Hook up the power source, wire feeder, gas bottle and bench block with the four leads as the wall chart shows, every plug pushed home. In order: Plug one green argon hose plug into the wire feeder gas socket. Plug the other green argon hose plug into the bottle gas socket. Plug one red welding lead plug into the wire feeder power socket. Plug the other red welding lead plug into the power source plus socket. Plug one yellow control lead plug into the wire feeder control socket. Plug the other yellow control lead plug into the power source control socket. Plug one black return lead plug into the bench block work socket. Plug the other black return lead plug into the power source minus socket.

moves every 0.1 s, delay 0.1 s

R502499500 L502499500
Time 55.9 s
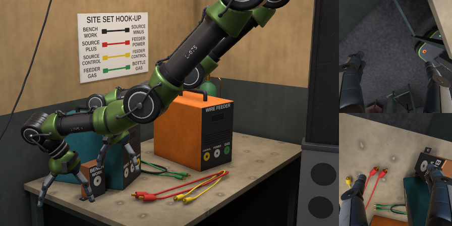C514 R453643636500600500406500535126t500425646i512574647m488574647e518558630 L422643564498600501598501519126t500575645i512426647m488426647e485562535

R503500499500502501500
R504501497499505501500
R507503495498510502500
R510505493497514502500
R513507492496517502500
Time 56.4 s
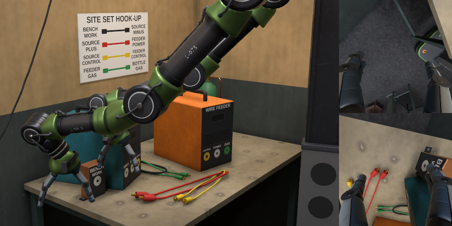C514 R454644635498600499409499542126t500425646i512574647m488574647e521561630 L422643564498600501598501519126t500575645i512426647m488426647e485562535

R517508491496518502500
R521508491496519501500
R524508492497519500500
R526507494497518499500
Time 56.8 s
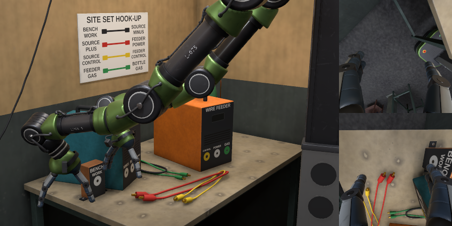C514 R459647632496600495420500560126t500425646i512574647m488574647e531568630 L422643564499600501598501519126t500575645i512426647m488426647e485562535

R528508496498517498500
R530508500500515498500
R531508505501514497500
R531507511502513498500
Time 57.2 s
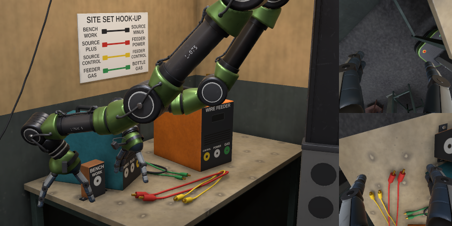C514 R468650631497600495433502574126t500425646i512574647m488574647e542574630 L422643564498600501598501519126t500575645i512426647m488426647e485562536

R530506517503512499500
R528505525504510500500
R525503533505509501500
R522500542506508503500
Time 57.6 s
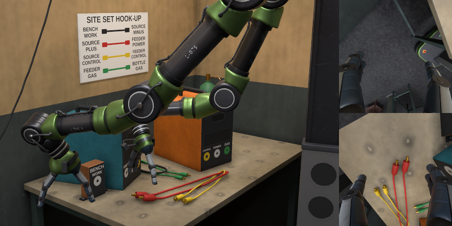C514 R478652637498600498444500583126t500425646i512574647m488574647e552578630 L422643564498600501598501519126t500575645i512426647m488426647e485562536

R520497550507507505500
R518493556507506507500
R517490562508504508500
R517487565508503509500
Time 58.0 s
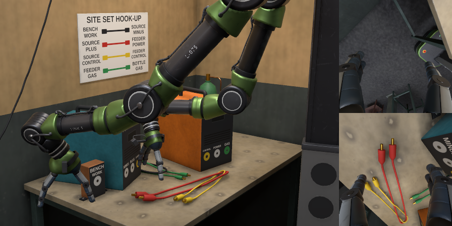C514 R484651654492599506451491587126t500425646i512574647m488574647e559580632 L422643564498600501598501519126t500575645i512426647m488426647e485562536

R517485566509502510500
R517484566510501510500
R518483566511500510500
R518483565512499510500
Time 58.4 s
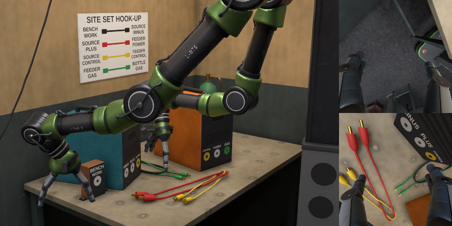C514 R489646676481597516454477586126t500425646i512574647m488574647e564581634 L422643564498600501598501519126t500575645i512426647m488426647e485562536

R518483563512498510500
R516484559513496509500
R513485555513494508500
R508487548513492508500
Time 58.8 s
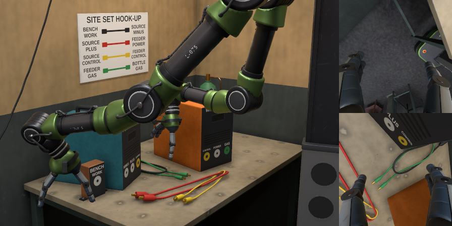C514 R494641698469591527455461580126t500425646i512574647m488574647e566581637 L422643564498600501598501519126t500575645i512426647m488426647e485562536

R503490542513491507500
R498493534512490507500
R493496526511490506500
R491498518509491505500
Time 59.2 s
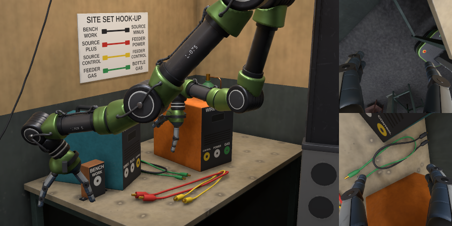C514 R495637712458584536451446569126t500425646i512574647m488574647e567581639 L422643564498600501598501519126t500575645i512426647m488426647e485562536

R491499512508492503500 L501499499
R493499507505495502500
R496499502503497501500
hold
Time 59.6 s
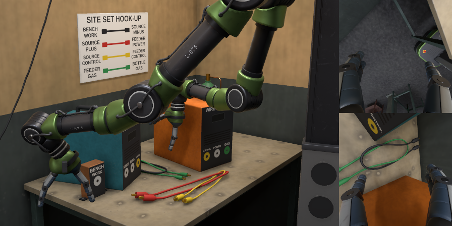C514 R492637716452579538448440560126t500425646i512574647m488574647e566581640 L422643564498600501598501519126t500575645i512426647m488426647e485562536

hold
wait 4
R501498499
hold
hold
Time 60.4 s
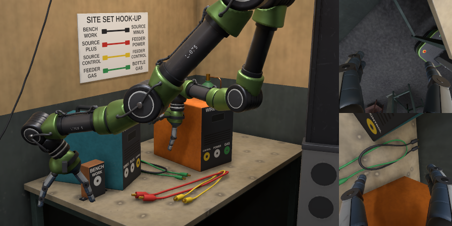C514 R491637716452579538448439559126t500425646i512574647m488574647e566581640 L422643564498600501598501519126t500575645i512426647m488426647e485562536

hold
R502499498499501500500t500505500i500495500m500495500
R502499496499502500500t500512500i500488500m500488500
R503498494498504500500
R503498492498506500500t500511499i500490499m500490499
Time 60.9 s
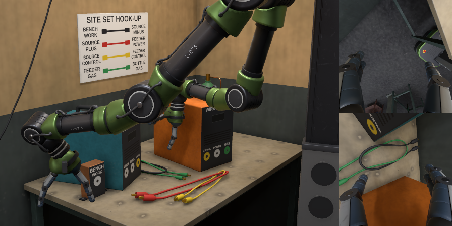C514 R492637716453579538448440561115t500433646i512565647m488565647e566581639 L422643564498600501598501519126t500575645i512426647m488426647e485562536

R504497491497507500500t500511500i500489500m500489500
R504497490497507500500t500511500i500489500m500489500
R504497490496507500500t500512500i500488500m500488500
R505497490496507500500t500511500i500489500m500489500
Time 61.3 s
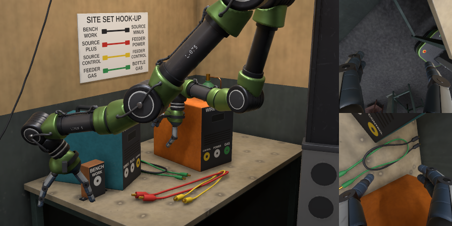C514 R493636713456581539453442566089t500446646i512553647m488553647e567581638 L422643564498600501598501519126t500575645i512426647m488426647e485562536

R504497490496508500500t500511500i500488500m500488500
R504497490497508500500t500512500i500488500m500488500
R505497490497507500500t500512500i500488500m500488500
R505497490497507500500t500512500i500488500m500488500
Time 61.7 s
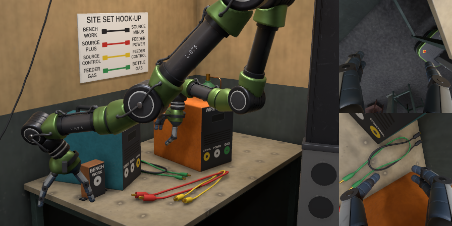C514 R494636710459582540459445573061t500460646i512539647m488539647e568582636 L422643564498600501598501519126t500575645i512426647m488426647e485562536

R505497490496507500500t500512500i500488500m500488500
R505497490496507500500t500512500i500488500m500488500
R505496490497507500500t500508498i500494499m500494499
R505496490497507500500t500503500i500497500m500497500
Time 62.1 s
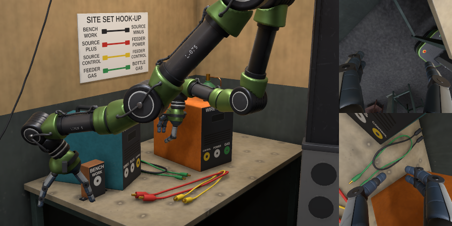C514 R495635707463584539465448578033t500474646i512525647m488525647e570582635 L422643564498600501598501519126t500575645i512426647m488426647e485562536

R505497490497507500500t500507498i500495499m500495499
R505497490496507500500t500516494i500487496m500487496
R505497490496507499500t500503499i500497499m500497499
R505497489496507499500t500495502i500502501m500502501
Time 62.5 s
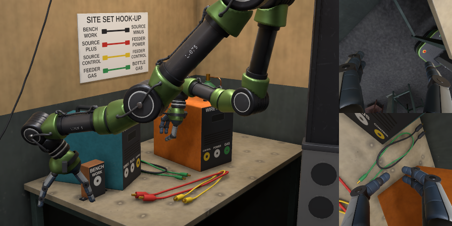C514 R497634703466586539472451583014t500486642i512517645m488517645e571582633 L422643564498600501598501519126t500575645i512426647m488426647e485562536

R504496490497507499500
R504496490497507500500
R505496490497507500500
R505497489496507499500
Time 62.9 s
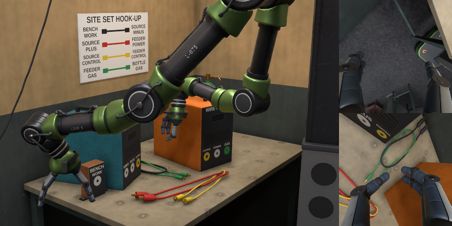C514 R498633700470587538479455586026t500478645i512521646m488521646e572583632 L422643564498600501598501519126t500575645i512426647m488426647e485562536

R505497490497506499500
R504497492497506499500
R504497493498505500500
R503498495498503500500
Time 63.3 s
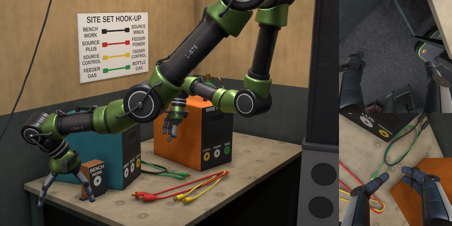C514 R499632697474589537485458589026t500478645i512521646m488521646e573583631 L422643564498600501598501519126t500575645i512426647m488426647e485562536

R502498496499502500500
hold
R501499499
hold
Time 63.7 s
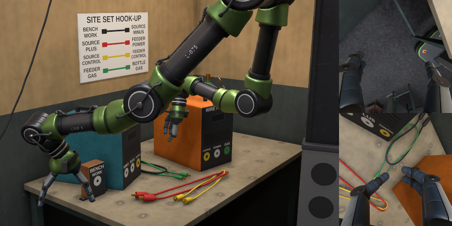C514 R500632696475589537487459590026t500478645i512521646m488521646e573583631 L422643564498600501598501519126t500575645i512426647m488426647e485562536

hold
R501502500 L501501499
R501508500e499509501 L501508499e498507501
R501517499e499518501 L501517499e498516501
R501526499e499525501 L501526499e498523501
R501530499e499527501 L501530500e496524501
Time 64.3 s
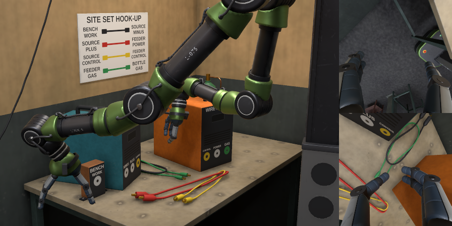C514 R500636696475589537487459590026t500478645i512521646m488521646e573588631 L422647564498600501598501519126t500575645i512426647m488426647e485566536

R501530500e499527501 L501530500e496524501
R501526500e499527501 L501526500e498525501
R501518500e498523502 L501517499e500524500
hold
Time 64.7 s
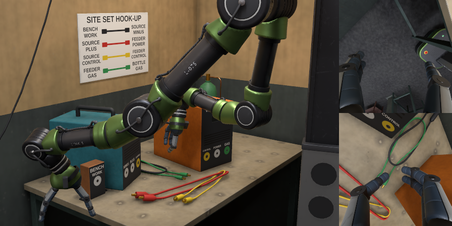C514 R500646696475590537487459590026t500478645i512521646m488521646e573596631 L422657564498600501598501519126t500575645i512426647m488426647e484575536

hold
hold
hold
hold
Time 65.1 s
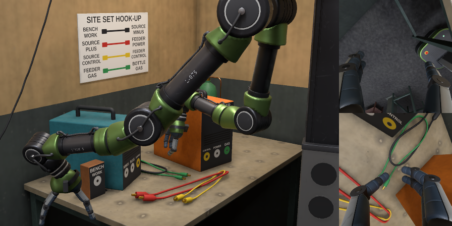C514 R500647696475590537487459590026t500478645i512521646m488521646e573598631 L422658564498600501598501519126t500575645i512426647m488426647e485577536

hold
Rt500492503i500508503m500508503
R501499499t500476505i500525505m500525505
Rt500460503i500539503m500539503
Rt500460498i500540498m500540498
Rt500470495i500531495m500531495
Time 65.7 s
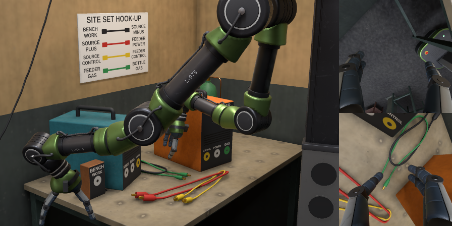C514 R500647696475589537487459590084t500448651i512550652m488550652e573598631 L422658564498600501598501519126t500575645i512426647m488426647e485577536

Rt500483496
hold
Rt500497499
Rt500504500i500497500m500497500
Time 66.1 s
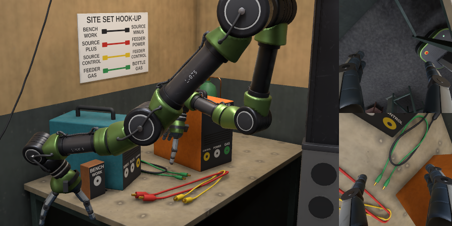C514 R500647696475589537487459590126t500425646i512573647m488573647e573598631 L422658564498600501598501519126t500575645i512426647m488426647e485577536

R501500501500502500500t500512500i500488500m500488500
R501501502500505500500
R502503504500508500500t500510499i500490499m500490499
R503504506499510499500t500510499i500490499m500490499
R505504507498511498500t500511500i500489500m500489500
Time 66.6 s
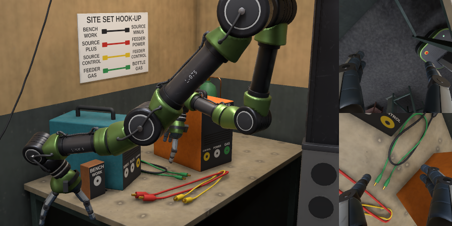C514 R500648697477590538492459591104t500438646i512559647m488559647e573598631 L422658564498600501598501519126t500575645i512426647m488426647e485577536

R506504508497512496500t500512500i500488500m500488500
R506504508496512496500t500512499i500488498m500488498
R506503508496512495500t500512494i500488493m500488493
R505503507496513496500t500512489i500487487m500487487
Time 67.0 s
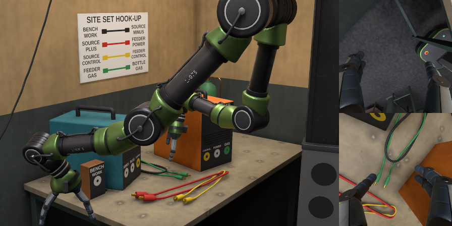C514 R502649700486592537503463593075t500453645i512545646m488545646e570597634 L422658564498600501598501519126t500575645i512426647m488426647e485577536

R504504507497513497500t500513485i500488486m500488486
R503506507498514498500t500512489i500489490m500489490
R501506507500514499500t500511494i500490496m500490496
R499507506502514501500t500510498i500491499m500491499
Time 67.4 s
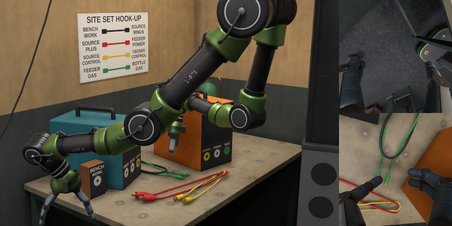C514 R503651703495593536516466593043t500469630i512529631m488529631e568597636 L422658564498600501598501519126t500575645i512426647m488426647e485577536

R498508505503515502500t500504498i500494499m500494499
R498509504503515503500t500503500i500497500m500497500
R498510503502515503500t500505498i500496499m500496499
R498511502501515502500t500512495i500492497m500492497
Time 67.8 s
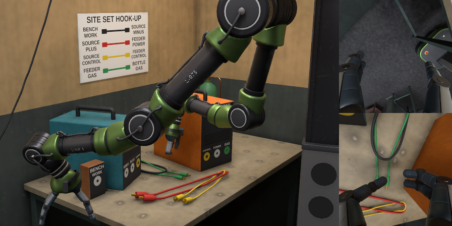C514 R503654705500592538532464587030t500475629i512522630m488522630e568597636 L422658564498600501598501519126t500575645i512426647m488426647e485577536

R499511501500514501500t500502500i500498500m500498500
R501511501497513499500t500498502i500502501m500502501
R503510500494512498500
R506509499491510495500
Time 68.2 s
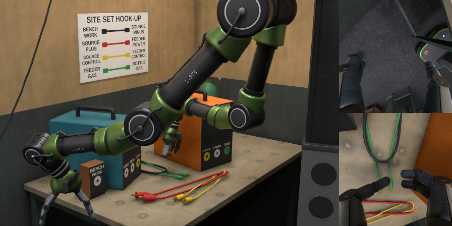C514 R502658705506593537546465582023t500479629i512520630m488520630e567596637 L422658564498600501598501519126t500575645i512426647m488426647e485577536

R508506498489508493500
R510503497486506492500t500499500
R511501497485505491500
R513499497484504491500
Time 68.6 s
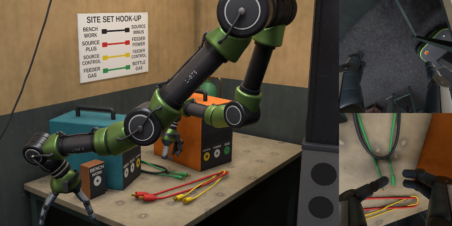C514 R505660704516596523551472581026t500478629i512521630m488521630e563594643 L422658564498600501598501519126t500575645i512426647m488426647e485577536

R513498497484502490500
R513497497484501491500
R513497498485500491500
R512500498487500493500
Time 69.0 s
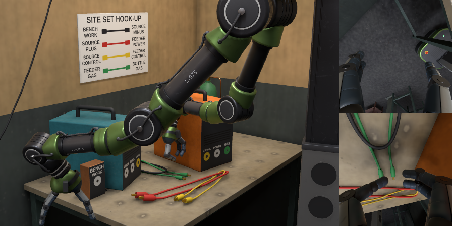C514 R509660703527596505551482584027t500477629i512521630m488521630e558591650 L422658564498600501598501519126t500575645i512426647m488426647e485577535

R510503498489500494500
R507506498492500496500
R505508498
hold
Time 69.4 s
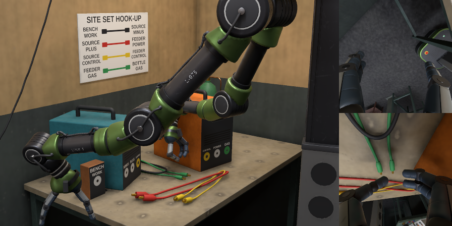C514 R512662702533594493550489586027t500477629i512521630m488521630e556588655 L422658564498600501598501519126t500575645i512426647m488426647e485577535

hold
R500501499
R500500499
hold
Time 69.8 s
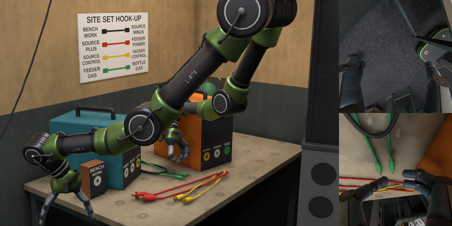C514 R513663702533594492550489586027t500477629i512521630m488521630e555588655 L422658564498600501598501519126t500575645i512426647m488426647e485577535

hold
R504508497500500499500
R507516494499501498500
R510524492499501497500
R510527492499502497500
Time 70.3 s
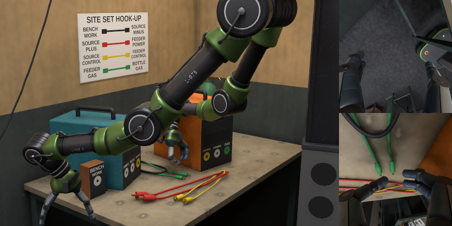C514 R514666701534594492550489586027t500477629i512521630m488521630e555588656 L422658564498600501598501519126t500575645i512426647m488426647e485577535

R508526495500501498500
R506522498
R505514503
R506508506
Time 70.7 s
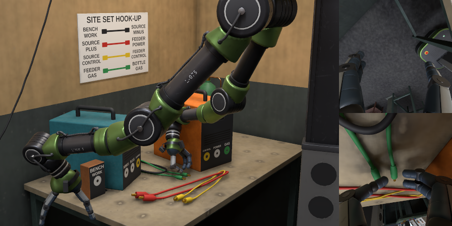C514 R516675700537593491551488585027t500477629i512521630m488521630e554587658 L422658564498600501598501519126t500575645i512426647m488426647e485577535

R506504508
R506503507
hold
hold
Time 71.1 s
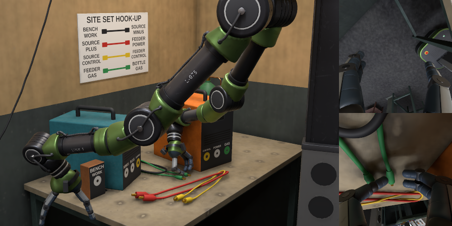C514 R518677703536593491551488585027t500477629i512521630m488521630e553585660 L422658564498600501598501519126t500575645i512426647m488426647e485577535

hold
hold
R501501499500498500500
R500503500500496500500
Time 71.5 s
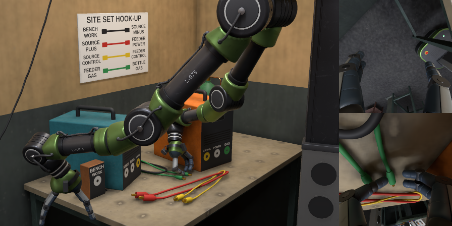C514 R518677703536593491550488586027t500477629i512521630m488521630e553585660 L422658564498600501598501519126t500575645i512426647m488426647e485577535

R500504500500494501500t500503499i500498499m500498499
R500504500500493501500t500507497i500495498m500495498
Rt500511494i500491496m500491496
Ri500493497m500493497
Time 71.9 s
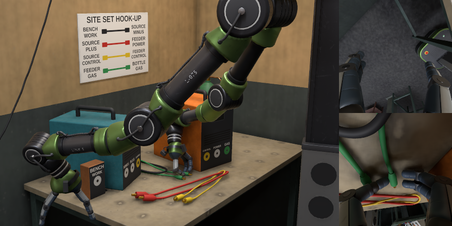C514 R518679703536593493544489589017t500483626i512517629m488517629e552584661 L422658564498600501598501519126t500575645i512426647m488426647e485577535

Rt500495504i500503502m500503502
Rt500494505i500503503m500503503
Rt500502501i500498501m500498501
R501500498t500512494i500490497m500490496
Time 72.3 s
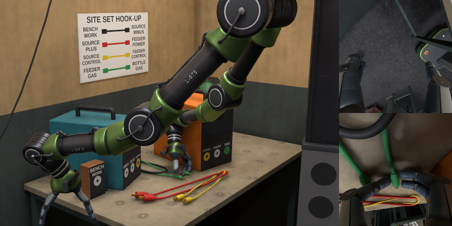C514 R518678703536593494544489589016t500483628i512517629m488517630e552584661 L422658564498600501598501519126t500575645i512426647m488426647e485577536

Rt500517489i500486493m500485492
Rt500512492i500490495m500489494
R501498499t500512493i500488495m500487494
R501495499i500487494m500486493
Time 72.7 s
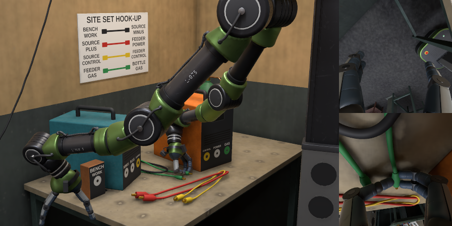C514 R518679703536593494544489589007t500489624i512514629m488514629e552584661 L422658564498600501598501519126t500575645i512426647m488426647e485577536

R501491499
R501487499t500512494i500485492m500486492
R501481499
R501476499
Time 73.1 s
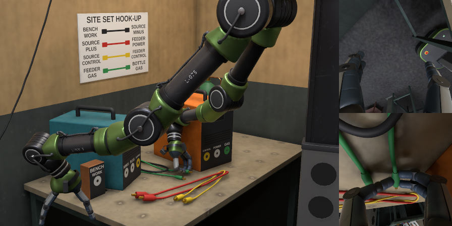C514 R518675703536593494544489589007t500489625i512513630m488513630e554586659 L422658564498600501598501519126t500575645i512426647m488426647e485577535

R501475499
R501476499i500485491m500485491
R501481498
R501486499
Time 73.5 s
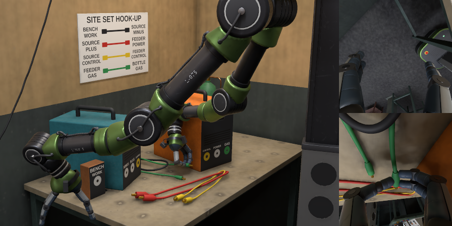C514 R518668703536593494544489589007t500489625i512513630m488513630e556588656 L422658564498600501598501519126t500575645i512426647m488426647e485577535

hold
hold
hold
hold
R500496499502499501500
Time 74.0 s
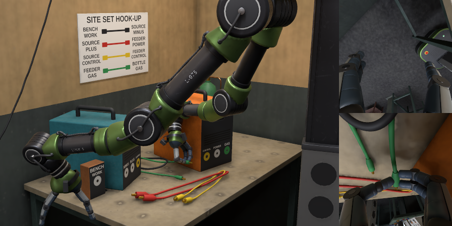C514 R518666703536593494544489589007t500489625i512513630m488513631e556588656 L422658564498600501598501519126t500575645i512426647m488426647e485577536

R500493500503497502500t500512494i500485490m500485490
R500494500506494504500
R499498501509491506500
R499502502512488508500
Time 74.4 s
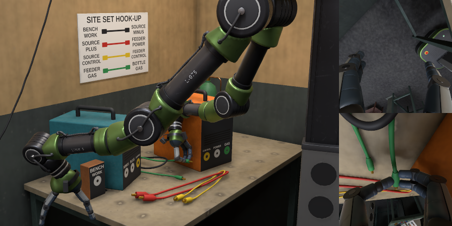C514 R518665704533594501539485591007t500489626i512513630m488513631e558590652 L422658564498600501598501519126t500575645i512426647m488426647e485577535

R500505503513486509500
R500505503513485509500
R500504502513484509500
R500503502514483508500
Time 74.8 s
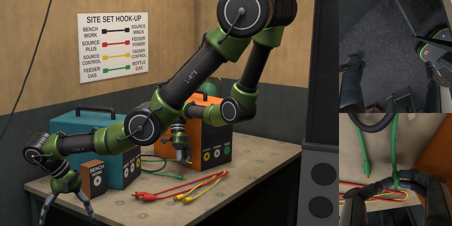C514 R517666705522596520526475593007t500489626i512513630m488513631e564594644 L422658564498600501598501519126t500575645i512426647m488426647e485577536

R501502501513482508500
R502500501513481507500t500511495m500485489
R502498500512481506500
R503496498512480506500
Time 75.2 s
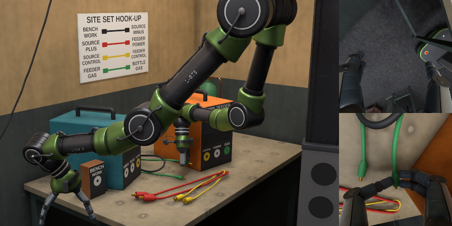C514 R517667706508593537509463592007t500489626i512513630m488513630e570597636 L422658564498600501598501519126t500575645i512426647m488426647e485577536

R503494497511479505500
R505493496510479504500
R505492495509479503500
R507491493508478502500
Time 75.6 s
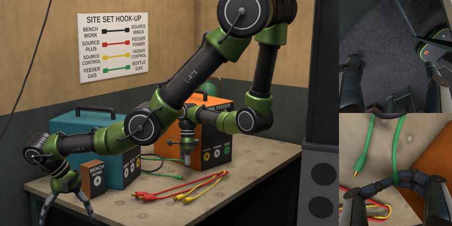C514 R518665706493588547489452587007t500488626i512513630m488513630e576598629 L422658564498600501598501519126t500575645i512426647m488426647e485577536

R508490492507478502500
R510490490505478501500
R511489490504478500500
R512489489504477499500
